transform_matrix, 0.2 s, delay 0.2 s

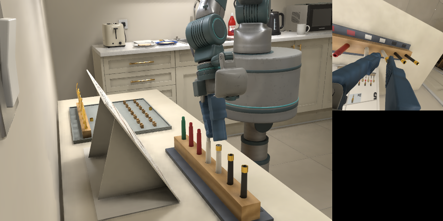R 454 550 144, 2 31 -95, 1 95 31, 19. Base. Camera 785 1216 444, -28 -91 -30, -95 30 -4
matrix: -1.000 0.007 0.017 0.454 0.012 0.949 0.314 0.550 -0.014 0.314 -0.949 0.144; gripper: 0.019
base: 0.000 0.000 0.000

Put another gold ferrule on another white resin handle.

matrix: -0.999 0.040 -0.015 0.468 0.035 0.966 0.258 0.458 0.024 0.257 -0.966 0.149
